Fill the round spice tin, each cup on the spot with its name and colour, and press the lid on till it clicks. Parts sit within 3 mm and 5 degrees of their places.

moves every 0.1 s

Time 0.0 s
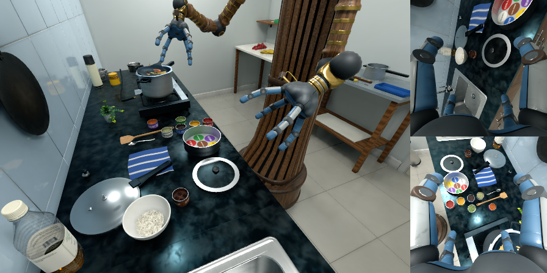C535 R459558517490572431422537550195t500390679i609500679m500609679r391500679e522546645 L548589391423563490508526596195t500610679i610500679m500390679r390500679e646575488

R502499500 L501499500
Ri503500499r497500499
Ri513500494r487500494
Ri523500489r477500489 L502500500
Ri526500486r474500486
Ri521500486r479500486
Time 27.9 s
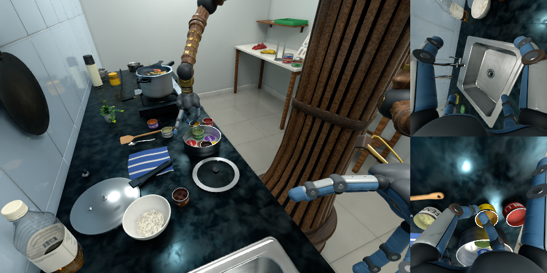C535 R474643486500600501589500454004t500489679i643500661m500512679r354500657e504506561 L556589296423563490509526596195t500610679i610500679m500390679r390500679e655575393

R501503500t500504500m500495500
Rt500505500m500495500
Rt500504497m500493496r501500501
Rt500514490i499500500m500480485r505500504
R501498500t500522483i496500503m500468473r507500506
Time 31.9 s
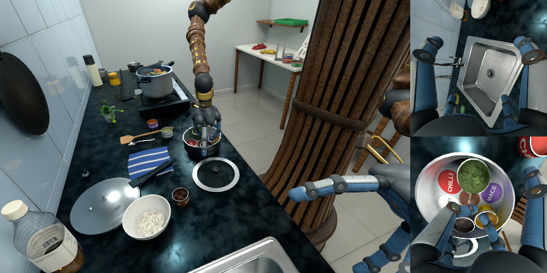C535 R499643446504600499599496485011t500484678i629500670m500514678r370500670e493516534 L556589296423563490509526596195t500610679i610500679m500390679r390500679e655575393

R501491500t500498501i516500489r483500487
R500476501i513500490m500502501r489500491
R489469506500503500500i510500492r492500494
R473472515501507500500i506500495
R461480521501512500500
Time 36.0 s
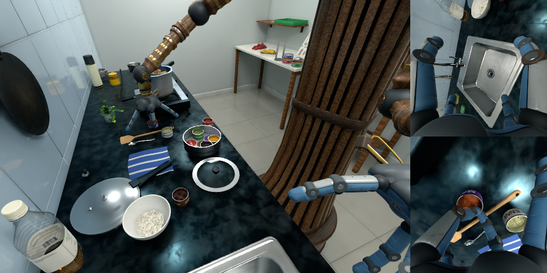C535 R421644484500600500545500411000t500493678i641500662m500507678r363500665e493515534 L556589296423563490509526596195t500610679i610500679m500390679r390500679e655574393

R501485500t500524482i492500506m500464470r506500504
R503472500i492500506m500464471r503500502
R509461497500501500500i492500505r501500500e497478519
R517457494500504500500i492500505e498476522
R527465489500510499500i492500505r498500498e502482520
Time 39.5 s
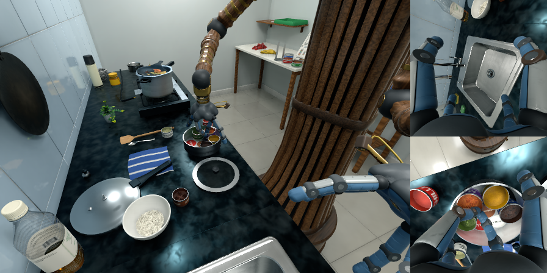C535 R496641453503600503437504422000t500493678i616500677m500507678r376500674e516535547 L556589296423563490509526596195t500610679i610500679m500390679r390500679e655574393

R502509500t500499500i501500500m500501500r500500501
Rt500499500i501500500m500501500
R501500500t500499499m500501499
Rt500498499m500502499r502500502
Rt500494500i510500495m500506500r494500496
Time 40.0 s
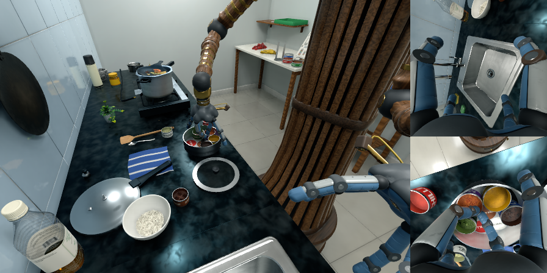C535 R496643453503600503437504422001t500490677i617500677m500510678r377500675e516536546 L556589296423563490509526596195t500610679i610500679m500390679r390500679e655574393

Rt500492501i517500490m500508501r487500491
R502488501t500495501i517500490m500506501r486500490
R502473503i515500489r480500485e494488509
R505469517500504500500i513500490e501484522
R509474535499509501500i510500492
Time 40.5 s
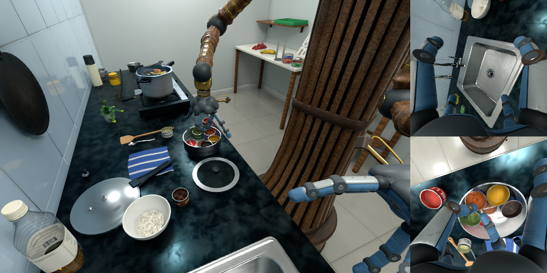C535 R497634456502600503435504424014t500483678i639500663m500517679r362500664e516532552 L556589296423563490509526596195t500610679i610500679m500390679r390500679e655574393

R512484548499512501500r491500492
R513494554499513501500i503500498r495500496
R513500555499513501500r495500496e524475541
R513502553500513501500e506459536
R511502544500510500500i501500499r499500499e496457527
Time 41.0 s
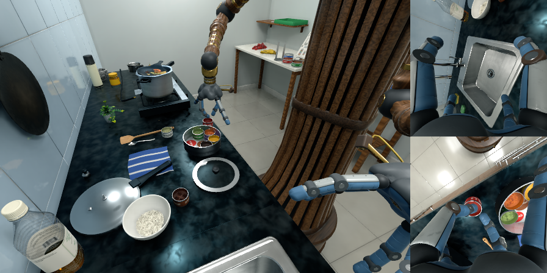C535 R504631487499600500418500443014t500483679i644500659m500517679r355500659e529518576 L556589297423563490509526596195t500610679i610500679m500390679r390500679e655575393

R509501533500506499500e494464518
R506499520r498500498e494477510
R503499508e496490503
R502499501500500500500e498498500
hold
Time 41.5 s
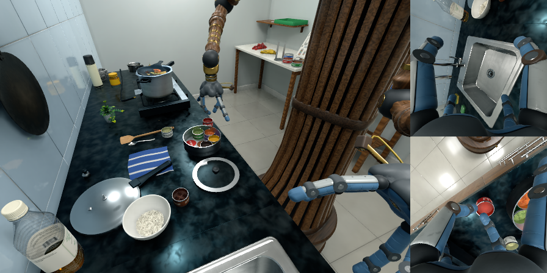C535 R505631494500600500416500446014t500483678i644500659m500517679r356500659e527508581 L556589296423563490509526596195t500610679i610500679m500390679r390500679e655574393

hold
R501504500
R501510500
R502515500
R502517499i502500498m500499500r498500498
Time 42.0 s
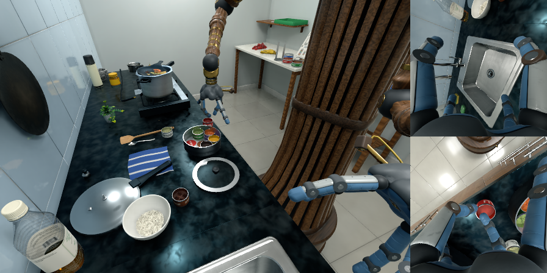C535 R505636494500600500416500446014t500483678i644500659m500517679r356500659e528510580 L556589296423563490509526596195t500610679i610500679m500390679r390500679e655574393

R501516499t500504500m500495500
R501515500
R501512501t500504501m500494500
R502509499t500504500m500494499
R502505499t500505500m500494500
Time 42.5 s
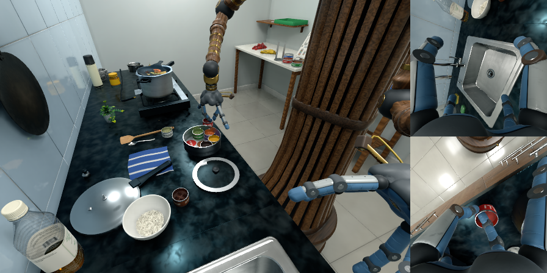C535 R505643493500600500416500446001t500489679i643500660m500509679r357500660e528515577 L556589296423563490509526596195t500610679i610500679m500390679r390500679e655574393

Rt500506500m500495500
Rt500506496i502500498m500492495r498500498
Rt500515488i498500501m500478483r501500501
R501500501t500524481i495500504m500466470r505500504
R501490500t500524482i493500506m500466472r508500506
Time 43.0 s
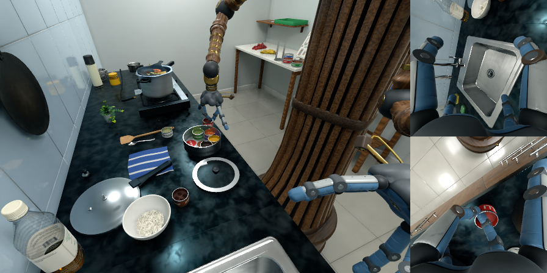C535 R505643494500600500416500446000t500492677i636500666m500506677r361500663e528516577 L556589296423563490509526596195t500610679i610500679m500390679r390500679e655575393

R501478500i494500504m500467473r509500507
R499466496500502500500i496500503r508500506
R497459489500504500500i496500503r508500505
R492465480500509500500i494500504r504500502
R488478472500514501500i497500502r503500502
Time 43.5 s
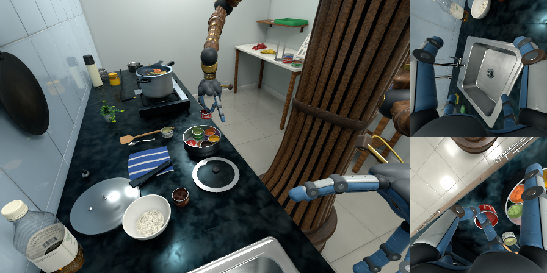C535 R503627489500600500412500452000t500492677i630500671m500506677r372500671e527510579 L556589296423563490509526596195t500610679i610500679m500390679r390500679e655574393

R485489467500517501500r506500503
R484496465501517501500i499500500e489527474
R484500465500517501500e489527472
R485501465500517502500i498500501r504500502
R486501465500517502500i495500502r505500502
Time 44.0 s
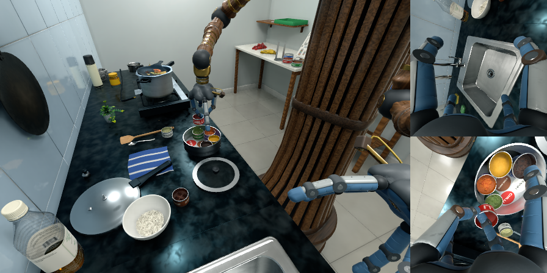C535 R493625469499600501401499486000t500492677i626500672m500506677r379500675e522524566 L556589296423563490509526596195t500610679i610500679m500390679r390500679e655575393

R485500465500517502500
R485500466500517502500i495500502r504500502
R485501466499517502500i494500503
R487501469499512502500e492516471
R489500475500506502500
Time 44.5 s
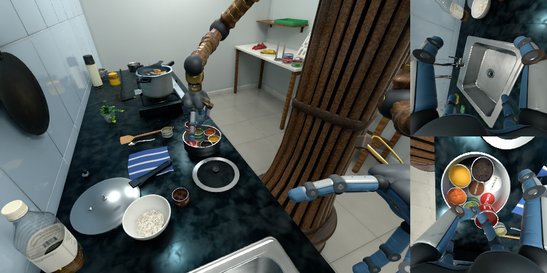C535 R485626450497600501401497514000t500492677i617500676m500506677r384500677e519537549 L556589296423563490509526596195t500610679i610500679m500390679r390500679e655575393

R493499485500503501500
R499499494
hold
hold
hold
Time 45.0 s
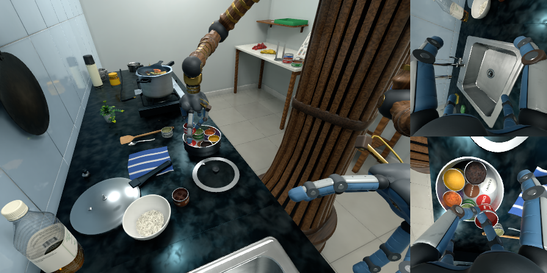C535 R484626448497600501401497516000t500492677i617500677m500506677r384500677e518538545 L556589297423563490509526596195t500610679i610500679m500390679r390500679e655575393

hold
R500504500
R500510500499499501500
R501515500
R501517500
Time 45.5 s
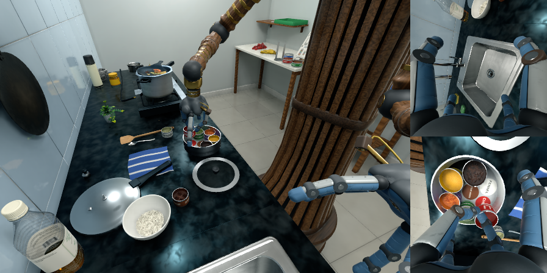C535 R483631448496600500401496515000t500492677i617500677m500506677r384500677e519539545 L556589296423563490509526596195t500610679i610500679m500390679r390500679e655575393

R502517500
R502517500
R501517500
R501516500t500518488i499500500m501475481e499503494
R502512500500500500500t500506496m500491494
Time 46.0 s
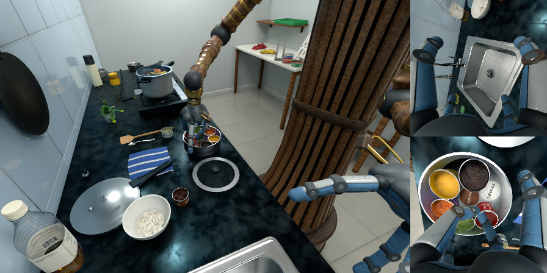C535 R483640448496600500401496515000t500492677i616500677m500506677r384500677e520542542 L556589296423563490509526596195t500610679i610500679m500390679r390500679e655575393

R502508501t500499500i501500500m500501500
R501504500t500499500i501500500
Rt500498500m500501500
Rt500498499m500502499
Rt500495500i505500497m500506500r494500497
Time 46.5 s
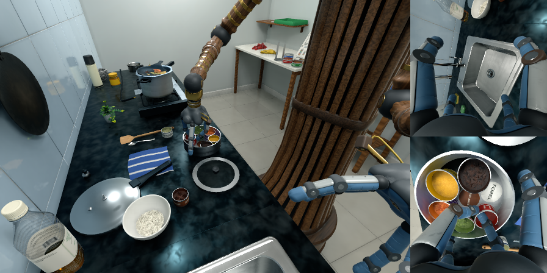C535 R483643448496600500401497515001t500488677i617500677m500509677r384500677e520543542 L556589296423563490509526596195t500610679i610500679m500390679r390500679e655575393

Rt500494501i516500491m500508501r483500491
R501489501t500496501i519500489r481500489
R500475501i518500488r484500489
R490469508500497500500i514500490r488500491
R474473518500493499500i510500492r489500491
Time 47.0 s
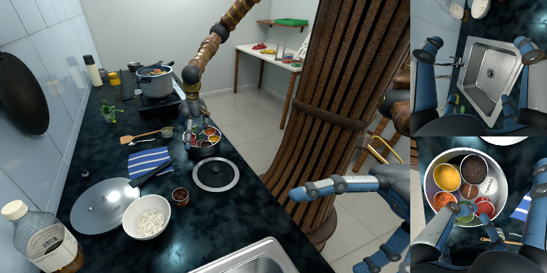C535 R480633450496600500401496512013t500483678i642500661m500516678r360500663e519540545 L556589296423563490509526596195t500610679i610500679m500390679r390500679e655575393

R462482526500489498500e480474511
R457493529500487498500e480474508
R456499529500487499500i501500499r498500498e482478504
R457500528500488499500e484481502
R464499525500491499500e487485500
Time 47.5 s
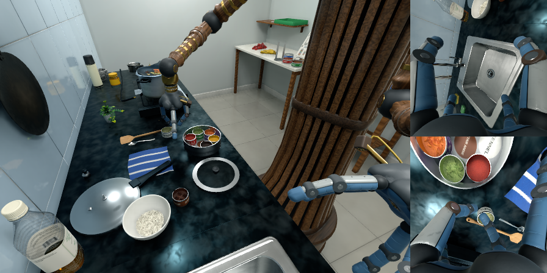C535 R456631465500600500401500489013t500483678i646500658m500516678r354500658e510527549 L556589296423563490509526596195t500610679i610500679m500390679r390500679e655574393

R473499519500494500500e491490499
R484499511
R495499505
hold
R502499500
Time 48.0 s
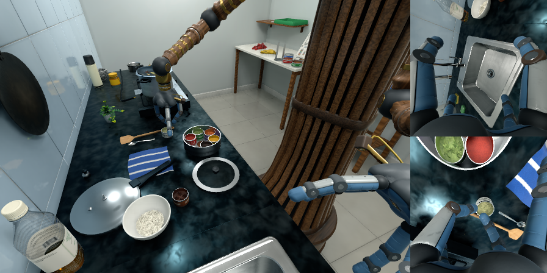C535 R450631469500600500401500485013t500483678i646500658m500516678r354500657e507524549 L556589296423563490509526596195t500610679i610500679m500390679r390500679e655574393

hold
R502503500
R502509500
R502514500
R502517500
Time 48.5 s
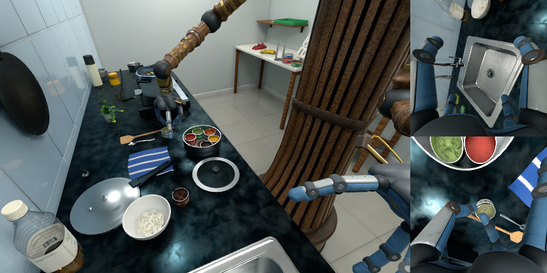C535 R450636469500600500401500485013t500483678i646500658m500516678r354500657e508526548 L556589296423563490509526596195t500610679i610500679m500390679r390500679e655574393

R502517500t500504501m500496501
R501515500
R501512500t500505500m500495500
R502509500t500506499m500494499
R502504500t500506500m500494500
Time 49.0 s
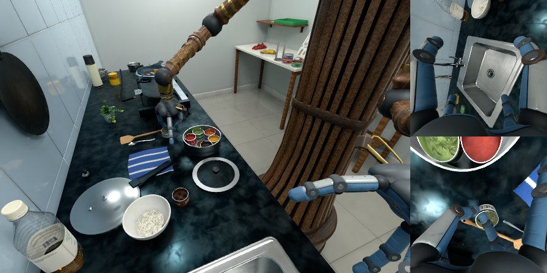C535 R450643469500600500401500485000t500491679i646500658m500510679r354500657e509530545 L556589296423563490509526596195t500610679i610500679m500390679r390500679e655574393

Rt500505500m500494500
Rt500507495i498500502m500489493r502500502
Rt500517487i494500505m500475481r506500505
Rt500525480i493500506m500464469r508500506
R501491500i492500506m500466472r508500506e494494500
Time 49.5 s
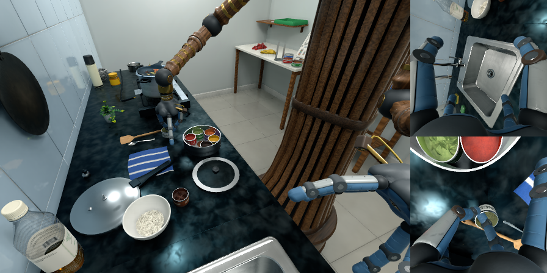C535 R450644469500600500401500485000t500493678i641500662m500507678r359500662e510530545 L556589296423563490509526596195t500610679i610500679m500390679r390500679e655574393

R501479500i492500506r508500506
R504467498500498500500t500524483i492500506r508500505
R510460493500495500500i492500505r508500505
R515464488500491500500i492500505r508500505
R522476482500486500500i492500505r507500504e492488502
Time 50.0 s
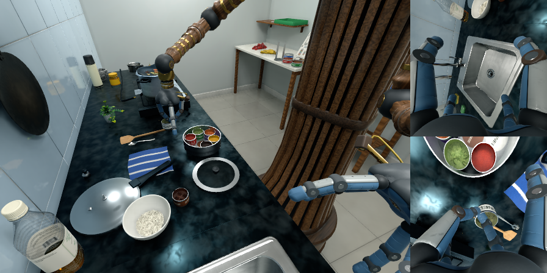C535 R455626466499600499403499475000t500493677i628500671m500507678r373500670e508524550 L556589297423563490509526596195t500610679i610500679m500390679r390500679e655574393

R527488479500484500500i492500505r507500504e491491498
R528495477499483500500i493500504r507500504
R528499478499482500500
R528500478500482501500r506500503
R529500478500483501500
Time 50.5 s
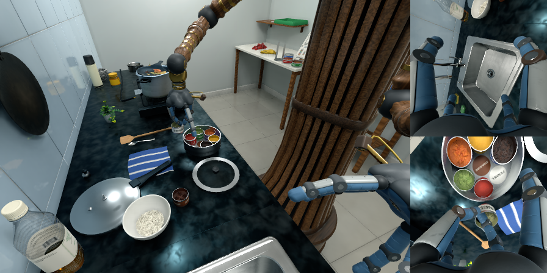C535 R470625454498600498417497444000t500493677i620500676m500507678r382500676e505521549 L556589296423563490509526596195t500610679i610500679m500390679r390500679e655575393

R529500478499483500500i498500500r504500502e491498489
R528501478499483500500e491498488
R528501478499484501500i497500501e492500486
R526500479500487501500
R523500482500492500500
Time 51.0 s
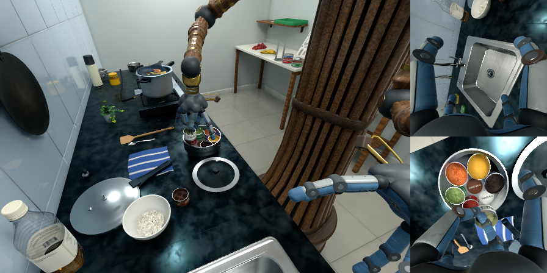C535 R483626443497600497435496424000t500493677i617500676m500507678r385500677e501521542 L556589296423563490509526596195t500610679i610500679m500390679r390500679e655574393

R516500489499497500500
R508499496499499500500
hold
hold
R500499500
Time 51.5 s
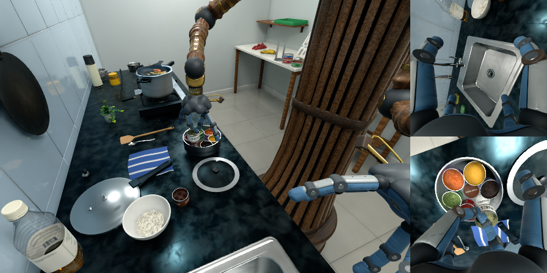C535 R487626440498600496437496422000t500493677i616500677m500507678r385500677e501522541 L556589296423563490509526596195t500610679i610500679m500390679r390500679e655575393

hold
R501500500
R501505500
R501510500501500500500
R502514499
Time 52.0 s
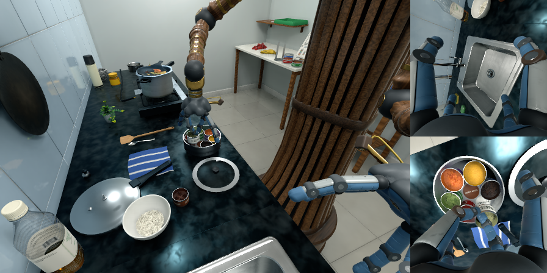C535 R487629440498600497437496422000t500493677i616500677m500507678r385500677e501523540 L556589296423563490509526596195t500610679i610500679m500390679r390500679e655575393

R501517500
R502518500
R502517500
R501516500
R501515500t500517489m501475482e501505494
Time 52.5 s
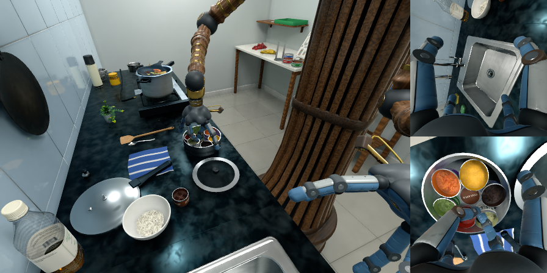C535 R487639440498600497437497422000t500493678i616500677m500507678r385500677e503528537 L556589296423563490509526596195t500610679i610500679m500390679r390500679e655575393

R501512500t500505497m500492495
R501508500t500499500m500501500
R502504501t500499500m500501500
Rt500499499m500501499
Rt500498499m500502499
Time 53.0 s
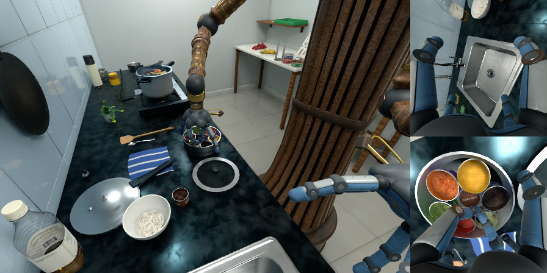C535 R487643440498600497437496422000t500491678i616500677m500509678r385500677e503529536 L556589296423563490509526596195t500610679i610500679m500390679r390500679e655574393

Rt500494500i507500497m500507500r493500497
R501498500t500493501i517500491m500508501r481500490
R501488499t500495501i519500489m500506501r480500488
R500475497t500497501i516500489r484500489
R498469485500503500500t500493500i513500490m500507500r487500490
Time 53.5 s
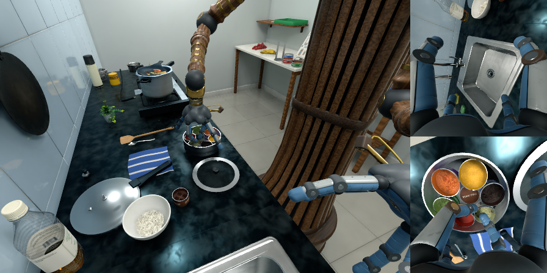C535 R487638440498600497437496422014t500483679i635500666m500517678r365500666e503527537 L556589296423563490509526596195t500610679i610500679m500390679r390500679e655574393

R496472469500507500500t500488500i510500492m500512500r490500493
R494482457500512500500t500484500m500516501r493500495e489507463
R493492452501516499500t500483500i503500497m500518501e491511455
R492497451501517499500t500484500m500518500e495514452
R493499451500517500500m500512500e497513451
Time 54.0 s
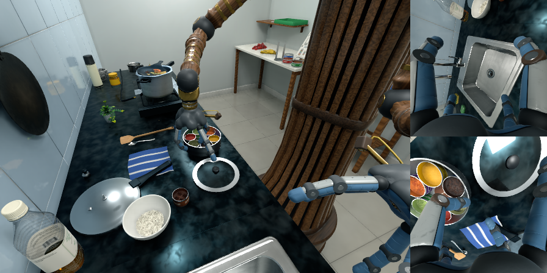C535 R483630418499600499421498439058t500461679i645500658m500538679r355500658e498531518 L556589296423563490509526596195t500610679i610500679m500390679r390500679e655574393

R493499452500517500500r499500499e498510451
R493499452500518500500e499508450
R493499452499518500500e500505449
R492499452499517501500e500501449
R491499452500517501500e501498447
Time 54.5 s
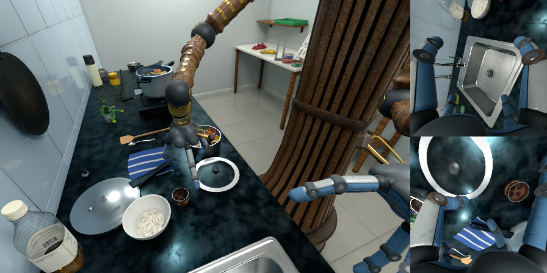C535 R478630388500600500404501472069t500456679i646500657m500544679r355500659e498534491 L556589296423563490509526596195t500610679i610500679m500390679r390500679e655574393

R492500452500517501500r498500498e503495445
R492499452499516501500e504492445
R492498454499514501500e506489446
R493498462499510501500e506489453
R494498471
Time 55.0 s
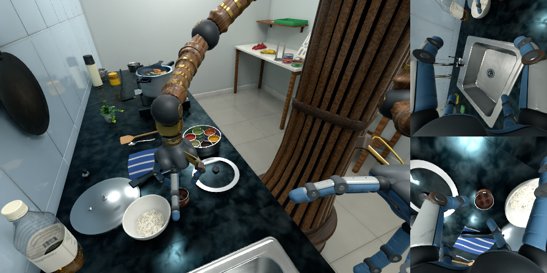C535 R475630364502600502400502498069t500456679i646500657m500544679r356500659e501530462 L556589296423563490509526596195t500610679i610500679m500390679r390500679e655574393

R496499484499501502500
hold
hold
hold
R500499501499500500500
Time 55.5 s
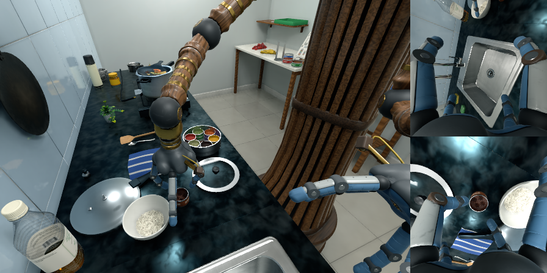C535 R474630362500600501400500498069t500456679i646500657m500544679r356500659e502528457 L556589296423563490509526596195t500610679i610500679m500390679r390500679e655574393

hold
R500501501
R500507502
R500513503
R500516502
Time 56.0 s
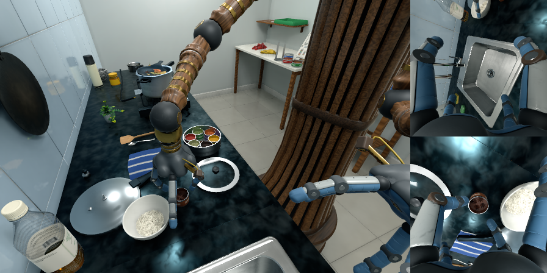C535 R473634362500600500400500498069t500456679i646500657m500544679r356500659e503529456 L556589296423563490509526596195t500610679i610500679m500390679r390500679e655574393

R500517502
R501516502
R501513502t500504500m500496500r498500498
R501509501t500509500m500490500
R501506501t500511500m500488500
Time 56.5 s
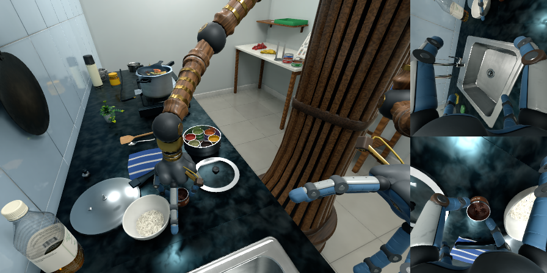C535 R473641362501600500400501498061t500460679i646500657m500540679r357500660e507531453 L556589296423563490509526596195t500610679i610500679m500390679r390500679e655574393

Rt500502499i500500501m500496499r498500498
Rt500504497i496500504m500492496r501500500
Rt500508496i492500506m500487494r504500503
Rt500510496i492500506m500487494r507500505
Ri492500506r506500504
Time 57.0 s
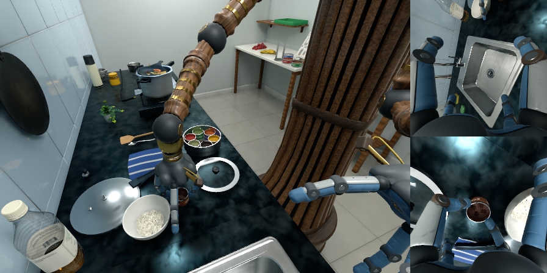C535 R473642362500600500400500498053t500463678i638500664m500536678r368500669e507532453 L556589296423563490509526596195t500610679i610500679m500390679r390500679e655574393

Ri492500506r503500502
R501498502i492500505r501500500
Ri492500505
Ri492500505
Ri492500505
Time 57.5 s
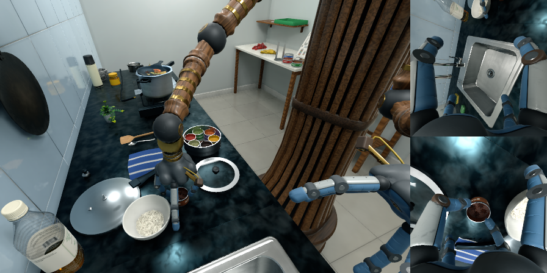C535 R473642362500600500400500498053t500463678i627500671m500536678r376500674e507532453 L556589296423563490509526596195t500610679i610500679m500390679r390500679e655574393

Ri491500505r495500497
R500498502i492500504
R500488502
R501476502e490493508
R502464507499499500500e484492518
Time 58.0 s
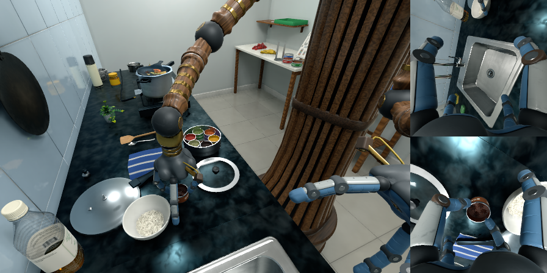C535 R473635362500600500400500498053t500463678i617500677m500536678r372500672e504531456 L556589296423563490509526596195t500610679i610500679m500390679r390500679e655575393

R503457515500497500500e483493528
R507463529500493499500e485498538
R510476542501489499500e489503547
R511487550501486499500e493505550
R513494552501484499500e496505550
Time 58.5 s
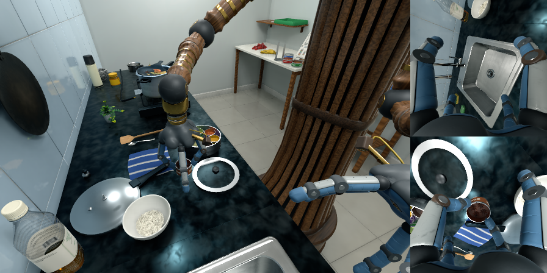C535 R477621379499600499402499482053t500463678i617500677m500536678r372500671e497531481 L556589296423563490509526596195t500610679i610500679m500390679r390500679e655574393

R513496552501483499500e498503549
R513497552501483499500e500501548
R512497553501483499500e501498548
R513497553501484499500e502495547
R513497552501484499500e503493546
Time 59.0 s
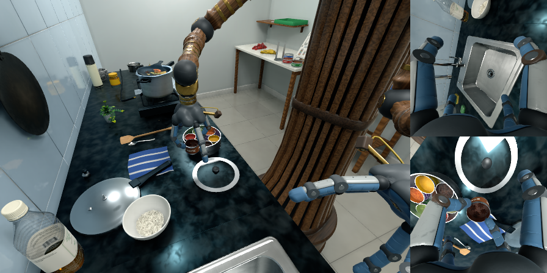C535 R483619407499600499412499452053t500463678i617500677m500536678r372500671e497532510 L556589296423563490509526596195t500610679i610500679m500390679r390500679e655574393

R512497552501483499500e503490545
R512498552502483499500e504487544
R513498552502484499500e505485543
R513502551501485499500e507485542
R512506549501487499500e509485539
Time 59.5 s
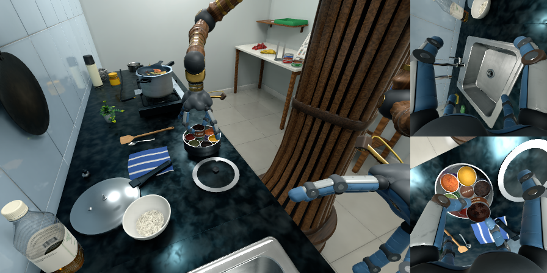C535 R489619438499600499433499426053t500463678i617500677m500536678r372500671e500525537 L556589296423563490509526596195t500610679i610500679m500390679r390500679e655575393

R509511538501491499500
R506515523501496499500
R504512511
hold
hold
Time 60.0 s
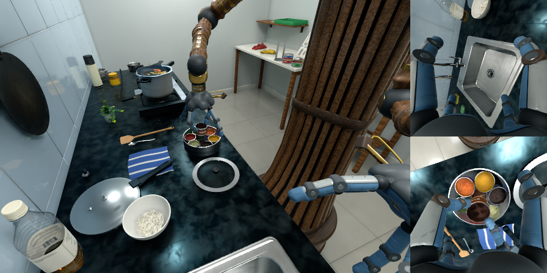C535 R491625447500600500437500422053t500463678i617500677m500536678r372500671e504523546 L556589296423563490509526596195t500610679i610500679m500390679r390500679e655574393

hold
hold
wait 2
R501500499
hold
hold
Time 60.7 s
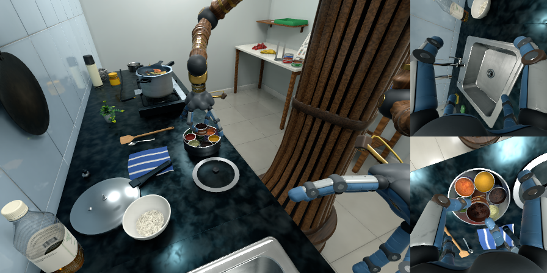C535 R491625447500600500437500422053t500463678i617500677m500536678r372500671e504523545 L556589296423563490509526596195t500610679i610500679m500390679r390500679e655574393

hold
R503505500
R503512499
R502516499
R502518499
